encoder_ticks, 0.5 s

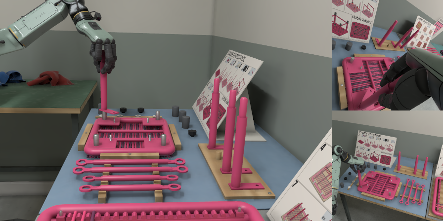R joints -33 -10 135 -34 -103 49, 426 105 211, 2 1 -100, 87 -49 1, 12, tips 20 40 148, 31 71 150, 8 70 149, -14 51 67. Torso joints 764. Base. Camera 832 -946 372, -16 95 -27, 98 18 3
1670,1938,3587,1667,880,2600,12,20,40,148,31,71,150,8,70,149,-14,51,67,764,0,0,2048

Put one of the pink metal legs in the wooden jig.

1672,1920,3560,1672,919,2624,0,21,55,143,29,62,146,7,63,146,-13,50,68,764,0,0,2048
